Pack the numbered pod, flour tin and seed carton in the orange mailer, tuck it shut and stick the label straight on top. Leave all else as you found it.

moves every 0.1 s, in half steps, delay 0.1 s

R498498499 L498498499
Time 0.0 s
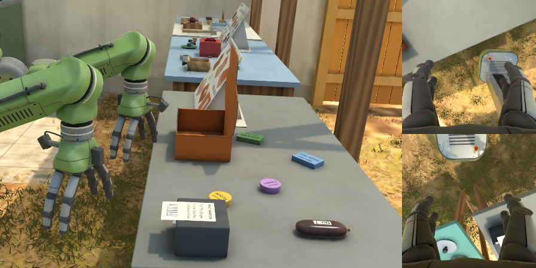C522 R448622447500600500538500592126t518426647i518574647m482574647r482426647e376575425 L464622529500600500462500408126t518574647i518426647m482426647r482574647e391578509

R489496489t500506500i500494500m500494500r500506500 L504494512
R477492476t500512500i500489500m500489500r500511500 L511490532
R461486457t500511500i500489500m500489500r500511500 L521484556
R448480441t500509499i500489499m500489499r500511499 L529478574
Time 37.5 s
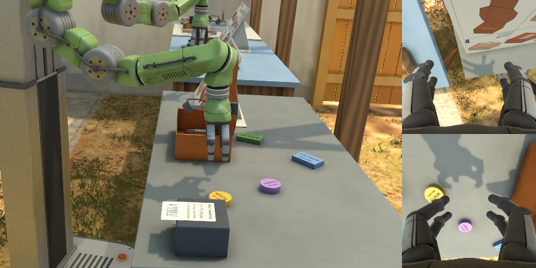C522 R519625528506600502497498600072t518456647i518544646m482544646r482456647e442574546 L503597754500600500483500401126t518574647i518426647m482426647r482574647e458556695

R506514404497500499500
R506510421
R503506444
R500502470
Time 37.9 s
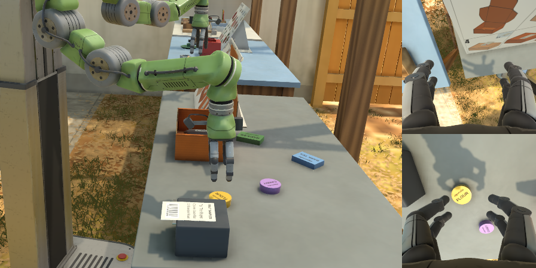C522 R520628511506600501497499600072t518456647i518544646m482544646r482456647e445572540 L503597754500600500483500401126t518574647i518426647m482426647r482574647e458556695

R498502490
hold
R498498501
hold
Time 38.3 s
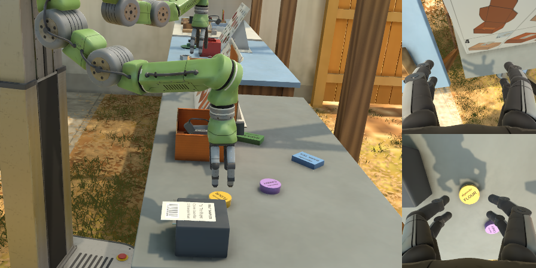C522 R521628507506600501497500600072t518456647i518544646m482544646r482456647e446572539 L503597754500600500483500401126t518574647i518426647m482426647r482574647e458556695

hold
R497518499
R498538501499502498500
R498546501
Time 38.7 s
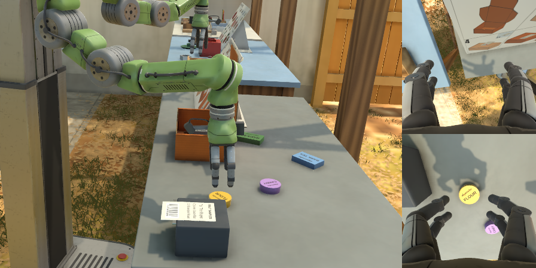C522 R521630508506600500497500600072t518456647i518544646m482544646r482456647e446573539 L503597754500600500483500401126t518574647i518426647m482426647r482574647e458556695

R498546501
R497542499
R499538498
R499532498
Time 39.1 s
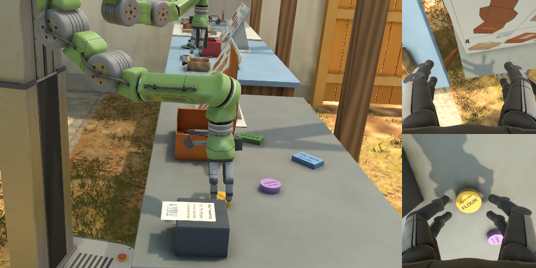C522 R521641508507600500498500600072t518456647i518544646m482544646r482456647e446576539 L503597754500600500483500401126t518574647i518426647m482426647r482574647e458556695

R500528500
R499516498
hold
R497500499
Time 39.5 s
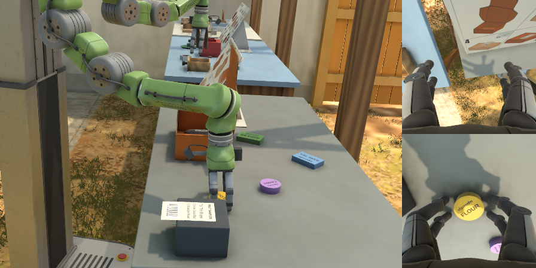C522 R521646508507600500498500600072t518456647i518544646m482544646r482456647e446577539 L503597754500600500483500401126t518574647i518426647m482426647r482574647e458556695

hold
Rt500503500i500497500m500497500r500503500
Rt500505500i500495500m500495500r500505500
Rt500505500i500495500m500495500r500505500
Rt500505500i500495500m500495500r500505500
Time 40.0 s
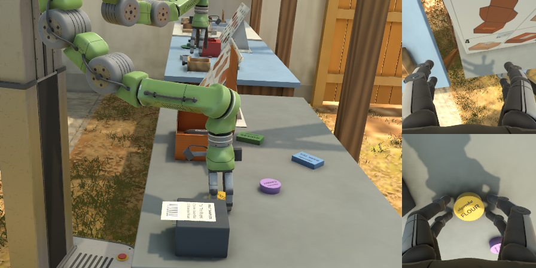C522 R521646508507600500498500600064t518460647i518540646m482540646r482459647e446577539 L503597754500600500483500401126t518574647i518426647m482426647r482574647e458556695

Rt500505500i500495500m500495500r500505500
Rt500505500i500495500m500495500r500505500
Rt500505500i500495500m500495500r500505500
Rt500505500i500495500m500495500r500505500
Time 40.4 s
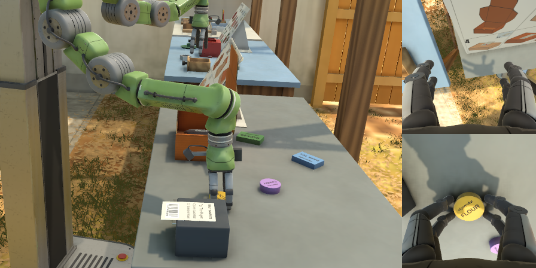C522 R521646508507600500498500600053t518466647i518535646m482535646r482465647e446577539 L503597754500600500483500401126t518574647i518426647m482426647r482574647e458556695

Rt500505500i500495500m500495500r500505500
Rt500505500i500495500m500495500r500505500
Rt500505500i500495500m500495500r500505500
Rt500500499i500499500m500501500r500505500
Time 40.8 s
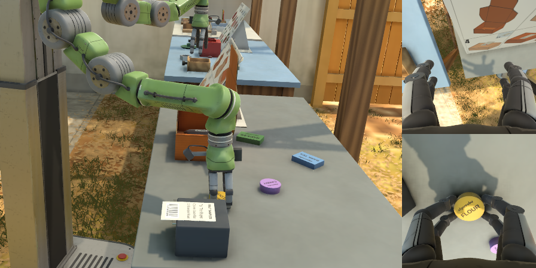C522 R521646508507600500498500600044t518470647i518531647m482531647r482470647e446577539 L503597754500600500483500401126t518574647i518426647m482426647r482574647e458556695

Rt500502499i500497499m500497499r500503499
Rt500506498i500492498m500492498r500507498
Rt500510498i500487497m500486497r500511497
hold
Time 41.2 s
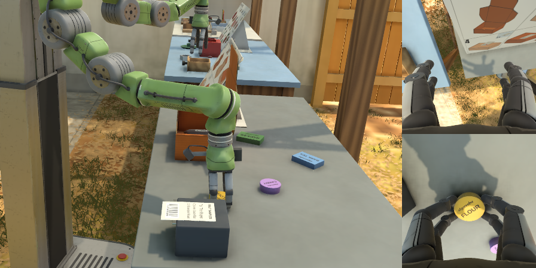C522 R521646508507600500498500600043t518471646i518530646m482530646r482471646e446577539 L503597754500600500483500401126t518574647i518426647m482426647r482574647e458556695

R497494499
R497474499r500511498
R499452503
R497440522
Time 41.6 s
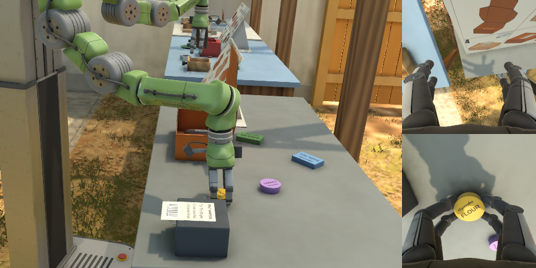C522 R521641508507600500498500600042t519472646i518529646m482530646r482471646e446576539 L503597754500600500483500401126t518574647i518426647m482426647r482574647e458556695

R495438546
R495448570 L497498499
R495462587
R496468595
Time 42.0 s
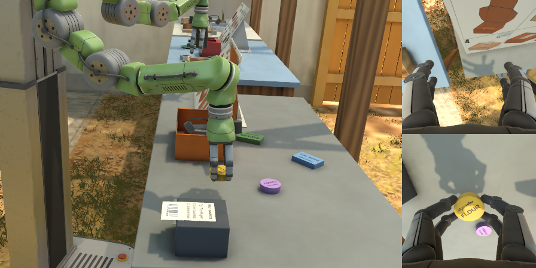C522 R521631520508600500498501600042t519472646i518529646m482530646r482471646e443575543 L503597754500600500483500401126t518574647i518426647m482426647r482574647e458556695

R495468598502500499500
R494468596
R494470596502500499500
R497470597
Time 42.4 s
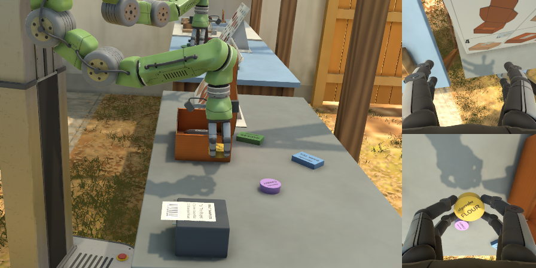C522 R520623543508600500498501600042t519472646i518529646m482530646r482471646e439576552 L503597754500600500483500401126t518574647i518426647m482426647r482574647e458556695

R497472597501500497500
R497476597
R497480599
R500486600
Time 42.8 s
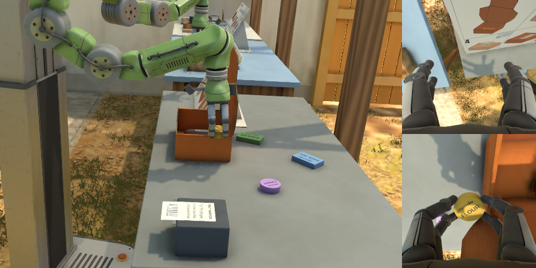C522 R520618565510600499498501600042t519472646i518529646m482530646r482471646e439575558 L503597754500600500483500401126t518574647i518426647m482426647r482574647e458556695

R502494599502498499500
R504500599
R504504594
R504504575
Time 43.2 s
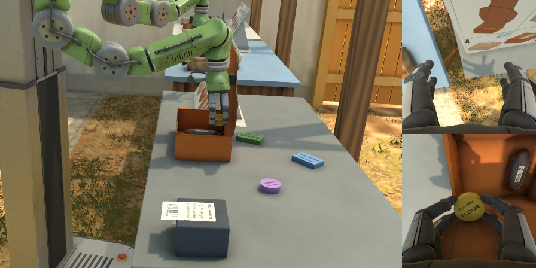C522 R521618584510600499497501600042t519472646i518529646m482530646r482471646e442575563 L503597754500600500483500401126t518574647i518426647m482426647r482574647e458556695

R501504551501500497500
R500502523
hold
hold
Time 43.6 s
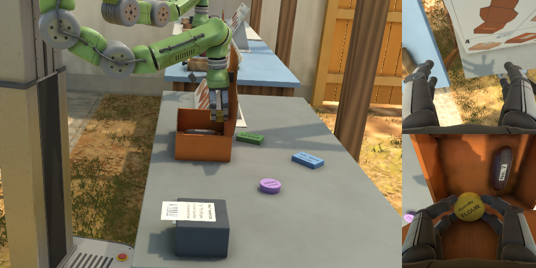C522 R521619594511599500497501600042t519472646i518529646m482530646r482471646e444574568 L503597754500600500483500401126t518574647i518426647m482426647r482574647e458556695

hold
R497520499
R497542499
R497558499
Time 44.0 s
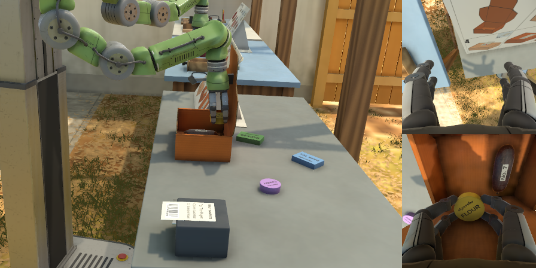C522 R521623594510599500497501600042t519472646i518529646m482530646r482471646e443576568 L503597754500600500483500401126t518574647i518426647m482426647r482574647e458556695

R499562498502500499500
R497564499
R497560499
R497550499
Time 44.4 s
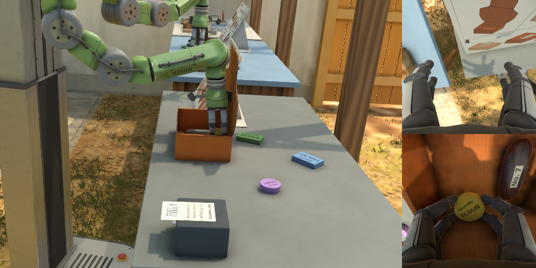C522 R521637594510599500497500600042t519472646i518529646m482530646r482471646e442580567 L503597754500600500483500401126t518574647i518426647m482426647r482574647e458556695

R497536499
R497528497
R497520499
R497510499
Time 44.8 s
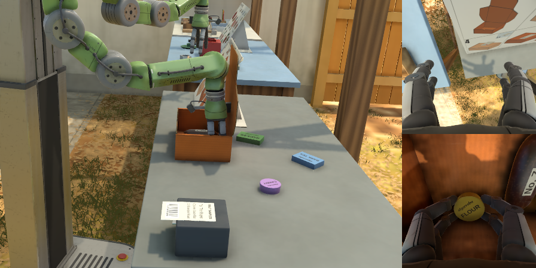C522 R521644594510599500497500600042t519472646i518529646m482530646r482471646e442581567 L503597754500600500483500401126t518574647i518426647m482426647r482574647e458556695

R497502499
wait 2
Rt500506499i500491498m500491498r500508498
Rt500502500i500497500m500497500r500503500
R499498498t500499500i500501500m500501500r500499500
Rt500499500r500499500
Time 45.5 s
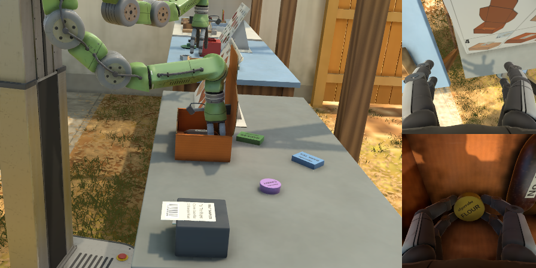C522 R521645594511599500497500600044t519471647i518530647m482530646r482470647e442582567 L503597754500600500483500401126t518574647i518426647m482426647r482574647e458556695

Rt500498500i500502500m500502500r500498500
Rt500498500i500502500m500502500r500498500
Rt500494500i500506500m500506500r500494500
Rt500489500i500511500m500511500r500489500
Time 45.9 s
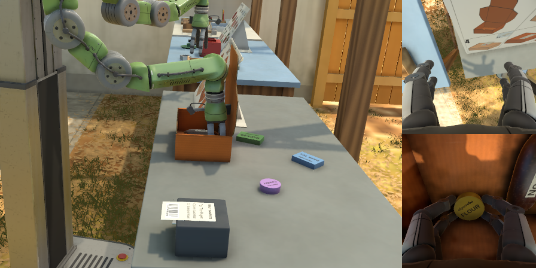C522 R521645594511599500497500600049t519468647i518533646m482533646r482468647e442582567 L503597754500600500483500401126t518574647i518426647m482426647r482574647e458556695

R497498499t500489500i500511500m500511500r500488500
Rt500492500
Rr500496500
hold
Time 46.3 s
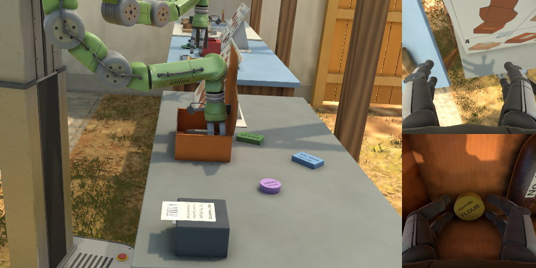C522 R521645594511599500497500600071t519456647i518543646m482544646r482456647e442582567 L503597754500600500483500401126t518574647i518426647m482426647r482574647e458556695

hold
R497496499
R497492499
R497474499
R495458498501500502500
R476468498500500506500
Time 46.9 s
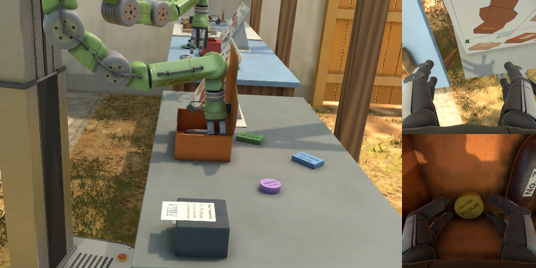C522 R521642594511599501497500600071t519456647i518544646m482544646r482456647e442581567 L503597754500600500483500401126t518574647i518426647m482426647r482574647e458556695

R458490496498500513500
R457504488499500515500
R465508481500500513500
R479504471
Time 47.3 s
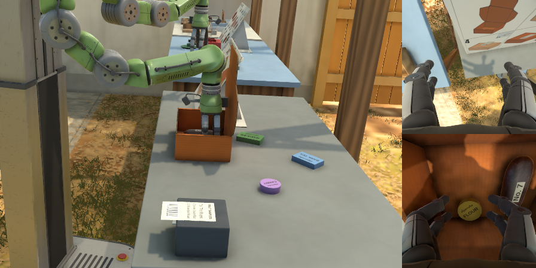C522 R514639592502600500497500600071t519456647i518544646m482544646r482456647e439581566 L503597754500600500483500401126t518574647i518426647m482426647r482574647e458556695

R492502465
R499500462
R499500462
R500498464
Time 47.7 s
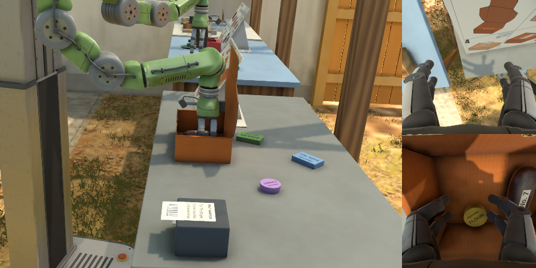C522 R512640585500600500497500600071t519456647i518544646m482544646r482456647e438581563 L503597754500600500483500401126t518574647i518426647m482426647r482574647e458556695

R499498467
R499500479
R497500492
hold
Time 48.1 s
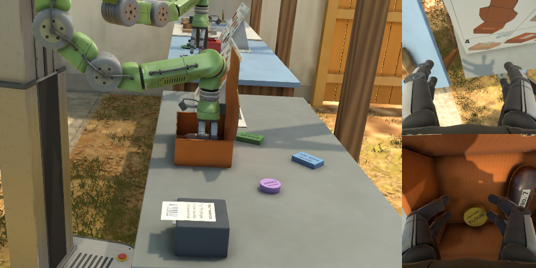C522 R512640580500600500497500600071t519456647i518544646m482544646r482457647e437582562 L503597754500600500483500401126t518574647i518426647m482426647r482574647e458556695

Rr500499499
R498494501
R498472511r500499500
R499446520500500500500
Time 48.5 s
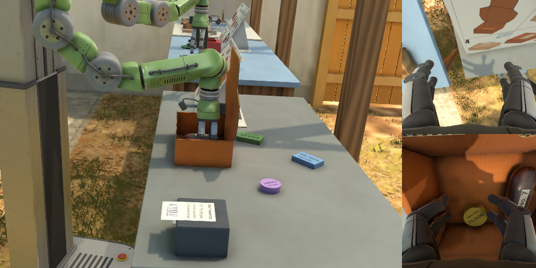C522 R512639580500600500497500600071t519456647i518544646m482544646r482456646e437582562 L503597754500600500483500401126t518574647i518426647m482426647r482574647e458556695

R498420511
R495406493
R491418457r500501500
R485440423
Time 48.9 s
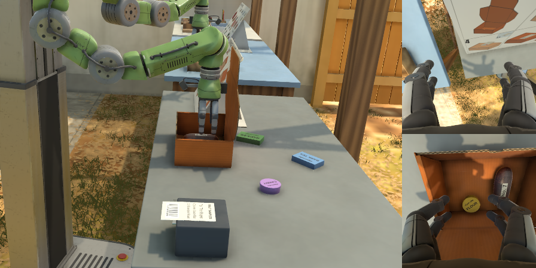C522 R512620579501600500497500600071t519456647i518544646m482544646r482455647e438576562 L503597754500600500483500401126t518574647i518426647m482426647r482574647e458556695

R481460400
R480470392
R480474392
R480476392
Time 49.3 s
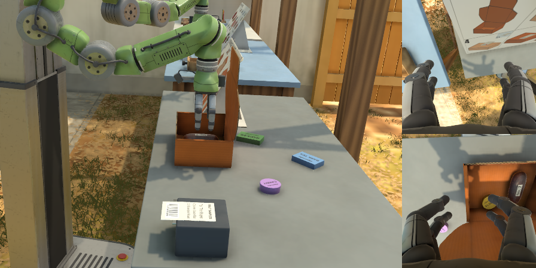C522 R508612558501600501497499600071t519456647i518544646m482544646r482456647e434572556 L503597754500600500483500401126t518574647i518426647m482426647r482574647e458556695

R478476393
R479476395
R482478409
R485484429
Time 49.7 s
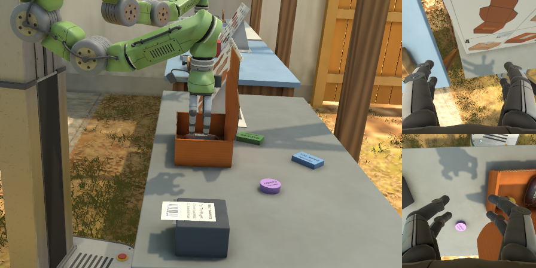C522 R504607536501600501497499600071t519456647i518544646m482544646r482456647e432568551 L503597754500600500483500401126t518574647i518426647m482426647r482574647e458556695

R490492461e499480492 Le500502500
hold
R497500497498500501500
R497500499
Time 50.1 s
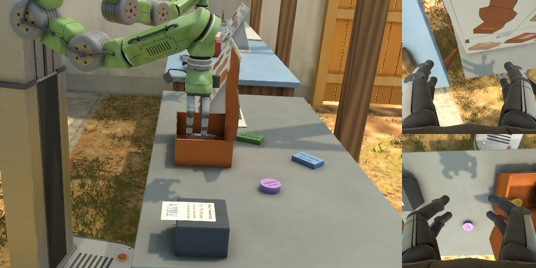C522 R503606532500600500497500600071t519456647i518544646m482544646r482456647e432566550 L503597754500600500483500401126t518574647i518426647m482426647r482574647e458556695

hold
hold
R497490497 L497486497
R497472499e502474499 L497470497e500472500
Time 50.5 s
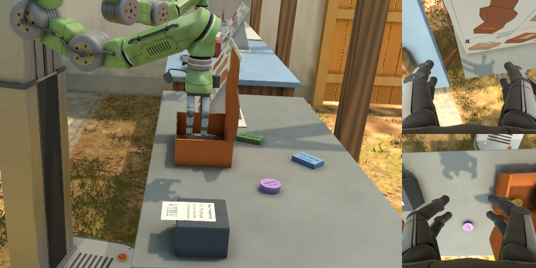C522 R503606531500600500497500600071t519456647i518544646m482544646r482456647e432565550 L503596754500600500483500401126t518574647i518426647m482426647r482574647e458555695

R497458499e502456499 L497456499e500456500
R497450499e502450499 L497450499e503450501
R497456497e502456499 L497456499e502456499
R497466499e502464499 L499464498e502464499
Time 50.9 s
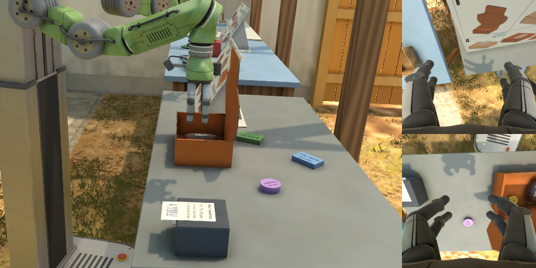C522 R503596531500600500497500600071t519456647i518544646m482544646r482456647e432555550 L503587754500600500483500401126t518574647i518426647m482426647r482574647e458545695

R497482499 L499480496
hold
L497498499
hold
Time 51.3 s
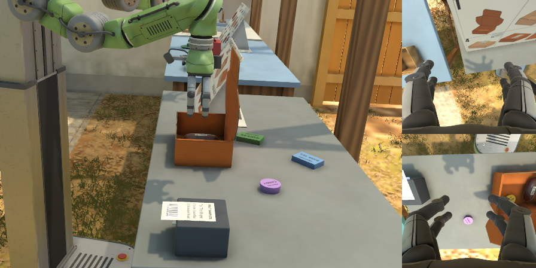C522 R503594532500600500497500600071t519456647i518544646m482544646r482456647e432553550 L504584754500600500483500401126t518574647i518426647m482426647r482574647e458543695

hold
hold
B499505495
B495517485
B492531474
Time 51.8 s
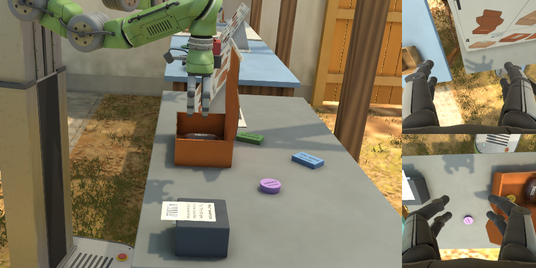C522 R503594531500600500498500600071t519456647i518544646m482544646r482456647e430553552 L505584754500600500482500402126t518574647i518426647m482426647r482574647e460543697

R497496510 B490541467
B489544465
L499506512 B489540468
B492531475
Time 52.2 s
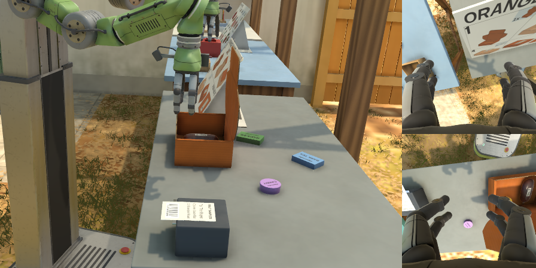C522 R493593540500600500508500600071t519456647i518544646m482544646r482456647e423553567 L517585762500600500473500404126t518574647i518426647m482426647r482574647e467543709

B496517485
hold
hold
hold
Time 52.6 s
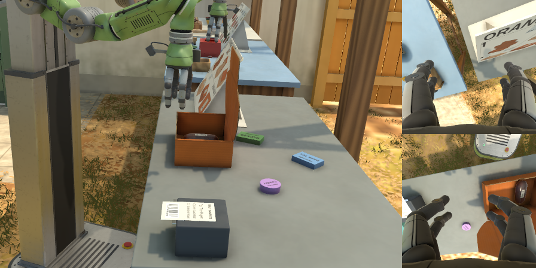C522 R491594543500600500512500599071t519456647i518544646m482544646r482456647e422553571 L523585763500600500469500405126t518574647i518426647m482426647r482574647e469543710

hold
hold
hold
hold
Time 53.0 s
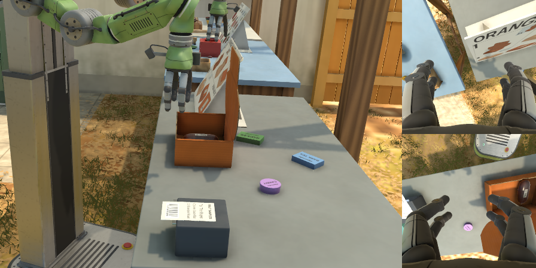C522 R490594542500600500512500599071t519456647i518544646m482544646r482456647e422553571 L522584762500600500469500405126t518574647i518426647m482426647r482574647e469543711

hold
hold
hold
L504484478500508500500t500494500i500506500m500506500r500494500
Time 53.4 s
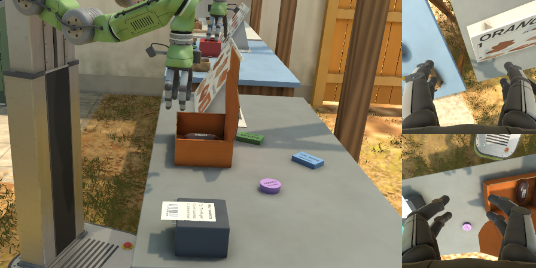C522 R491594543500600500512500599071t519456647i518544646m482544646r482456647e422553571 L523584763500600500469500405126t518574647i518426647m482426647r482574647e469543711

R497498504 L511472458497518499500t500489500i500511500m500511500r500489500
L520462435496528497500t500488500i500512500m500512500r500488500
L526458418496534497500t500497501i500501501m500501501r500499501
L526466404497536499500t500497501i500506502m500506502r500494502
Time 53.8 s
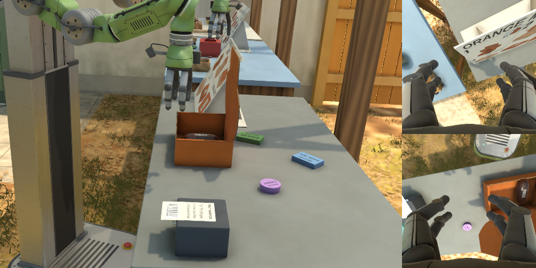C522 R491594543500600500512500599071t519456647i518544646m482544646r482456647e422553571 L526580754501600499458499409112t518564647i518436647m482436647r482564647e469541707

L525478398497536499500t500502500i500503500m500503500r500497500
L524490396496536500500t500499499i500502499m500502499r500498499
L524500396495536498500t500498499i500500498m500500498r500500498
L521506396495536498500i500501500m500501500r500499500
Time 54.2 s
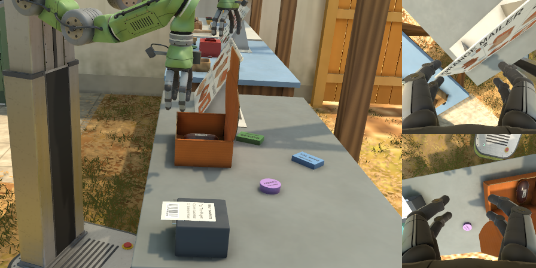C522 R491594543500600500512500599071t519456647i518544646m482544646r482456647e422553571 L532575731501600497433498426108t518563647i518439647m482439647r482561647e469538695

L521508396495532498500t500494501i500508501m500508501r500492501
L521508396495530498500t500501500i500501500m500501500r500499500
L521508396495528498500t500497500i500505500m500505500r500495500
L521508396497526499500t500501499i500497499m500497499r500503499
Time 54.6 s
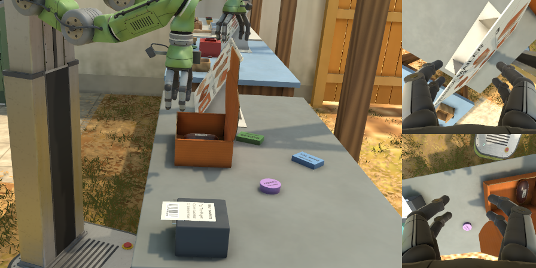C522 R491594543500600500512500599071t519456647i518544646m482544646r482456647e422553571 L538577708501600494417497445101t518559647i518443647m482443647r482557647e468539686

L521510396497524499500
Re502502499 L521510396495524498500e505488468
L520508397495524498500t500501500
R497498499 L520506397496522497500i500499500m500499500r500501500
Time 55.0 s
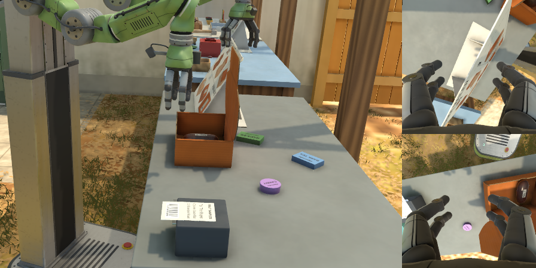C522 R491594543500600500512500599071t519456647i518544646m482544646r482456647e422553571 L543579685500600491408496461103t518560646i518441647m482441647r482559647e469538679

L521508396496522497500
L522508397496522500500
L525510398496522500500
L528510399496520497500
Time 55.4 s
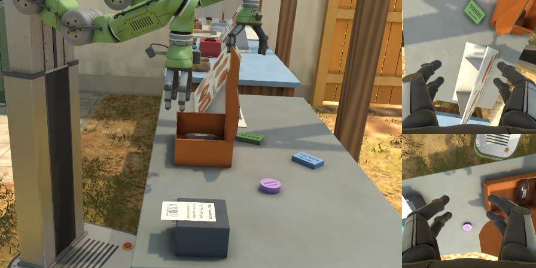C522 R490594543500600500512500599071t519456647i518544646m482544646r482456647e422553571 L548581662498599490403496477104t518560647i518440647m482440647r482560647e475537671

L530516403496520497500
L525536412496522497500
L520558423496524497500
L510578438494528497500e517542477
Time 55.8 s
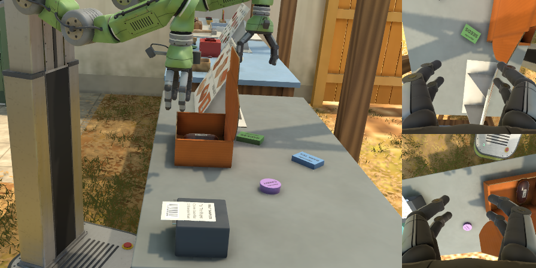C522 R491594542500600500512500599071t519456647i518544646m482544646r482456647e422553571 L554588642497599488400496493104t518560647i518440647m482440647r482560647e482539663

L501588452494530497500
L496596459496532497500
L495594462495532496500
L493600465495532496500
